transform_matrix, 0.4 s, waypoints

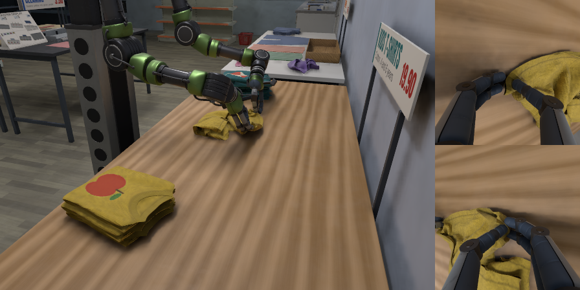R 534 -138 53, 37 33 -87, 15 -94 -30, 0, tips 0 -8 145, 12 3 147, -12 4 146. L 520 111 21, 14 -41 -90, -10 -91 40, 14, tips 0 17 145, 12 -12 145, -12 -15 145. Base. Camera 736 -1169 504, -26 85 -45, 96 29 0
right matrix: 0.918 0.146 0.368 0.534 0.015 -0.942 0.335 -0.138 0.396 -0.302 -0.868 0.053; gripper: 0.000; thumb: 0.000 -0.008 0.145; index: 0.012 0.003 0.147; middle: -0.012 0.004 0.146
left matrix: 0.985 -0.100 0.138 0.520 -0.035 -0.912 -0.408 0.111 0.167 0.397 -0.903 0.021; gripper: 0.014; thumb: 0.000 0.017 0.145; index: 0.012 -0.012 0.145; middle: -0.012 -0.015 0.145
base: 0.000 0.000 0.000

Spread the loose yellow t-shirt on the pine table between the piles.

right matrix: 0.918 0.145 0.368 0.534 0.015 -0.942 0.335 -0.135 0.396 -0.302 -0.867 0.047; thumb: 0.000 0.025 0.123; index: 0.012 -0.023 0.131; middle: -0.012 -0.021 0.131
left matrix: 0.985 -0.100 0.138 0.520 -0.035 -0.913 -0.407 0.112 0.167 0.396 -0.903 0.023; gripper: 0.037; thumb: 0.000 0.027 0.145; index: 0.012 -0.024 0.147; middle: -0.012 -0.032 0.147
